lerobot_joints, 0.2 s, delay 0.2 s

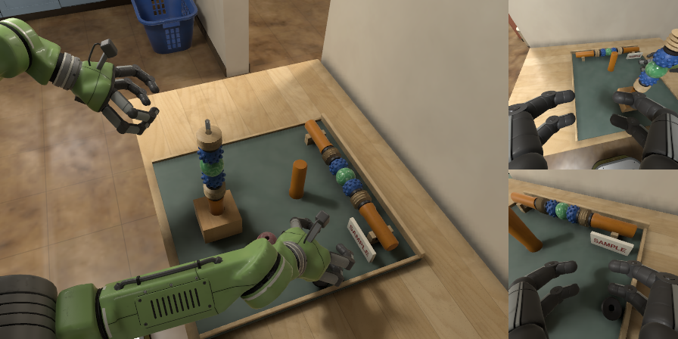R joints 4 -3 37 58 45 -58 65, 671 -147 55, 68 33 -65, 43 -90 0, 40, tips 18 -28 131, 18 28 130, -18 28 131, -18 -28 131. L joints 1 -58 48 125 32 -74 98, 432 162 219, 78 -16 -60, -20 -98 0, 49, tips 18 33 131, 18 -32 131, -18 -33 131, -18 33 131. Torso joints 790. Base. Camera 402 -460 731, 23 61 -76, 94 -35 1
{"right_j1.pos": 4.3, "right_j2.pos": -3.4, "right_j3.pos": 37.0, "right_j4.pos": 57.6, "right_j5.pos": 45.1, "right_j6.pos": -58.3, "right_j7.pos": 64.8, "right_grip.pos": 32, "right_thumb_x.pos": 18.4, "right_thumb_y.pos": -28.0, "right_thumb_z.pos": 130.6, "right_index_x.pos": 18.4, "right_index_y.pos": 28.0, "right_index_z.pos": 130.2, "right_middle_x.pos": -18.4, "right_middle_y.pos": 27.9, "right_middle_z.pos": 130.9, "right_ring_x.pos": -18.4, "right_ring_y.pos": -28.2, "right_ring_z.pos": 130.7, "left_j1.pos": 1.3, "left_j2.pos": -58.4, "left_j3.pos": 47.7, "left_j4.pos": 125.3, "left_j5.pos": 31.8, "left_j6.pos": -73.7, "left_j7.pos": 97.6, "left_grip.pos": 38, "left_thumb_x.pos": 18.4, "left_thumb_y.pos": 32.5, "left_thumb_z.pos": 131.0, "left_index_x.pos": 18.4, "left_index_y.pos": -32.0, "left_index_z.pos": 131.2, "left_middle_x.pos": -18.4, "left_middle_y.pos": -32.8, "left_middle_z.pos": 131.2, "left_ring_x.pos": -18.4, "left_ring_y.pos": 32.6, "left_ring_z.pos": 131.1, "t1.pos": 789.9, "forward.pos": 0.0, "left.pos": 0.0, "turn_left.pos": 0.0}

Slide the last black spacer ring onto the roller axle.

{"right_j1.pos": 8.8, "right_j2.pos": 4.0, "right_j3.pos": 36.9, "right_j4.pos": 51.4, "right_j5.pos": 58.3, "right_j6.pos": -77.6, "right_j7.pos": 53.7, "right_grip.pos": 32, "right_thumb_x.pos": 18.4, "right_thumb_y.pos": -28.8, "right_thumb_z.pos": 130.9, "right_index_x.pos": 18.4, "right_index_y.pos": 28.4, "right_index_z.pos": 130.3, "right_middle_x.pos": -18.4, "right_middle_y.pos": 27.9, "right_middle_z.pos": 130.8, "right_ring_x.pos": -18.4, "right_ring_y.pos": -28.1, "right_ring_z.pos": 130.3, "left_j1.pos": 1.3, "left_j2.pos": -58.4, "left_j3.pos": 47.7, "left_j4.pos": 125.3, "left_j5.pos": 31.8, "left_j6.pos": -73.7, "left_j7.pos": 97.6, "left_grip.pos": 38, "left_thumb_x.pos": 18.4, "left_thumb_y.pos": 32.0, "left_thumb_z.pos": 131.2, "left_index_x.pos": 18.4, "left_index_y.pos": -32.3, "left_index_z.pos": 131.3, "left_middle_x.pos": -18.4, "left_middle_y.pos": -32.6, "left_middle_z.pos": 131.2, "left_ring_x.pos": -18.4, "left_ring_y.pos": 32.4, "left_ring_z.pos": 131.0, "t1.pos": 789.9, "forward.pos": 0.0, "left.pos": 0.0, "turn_left.pos": 0.0}
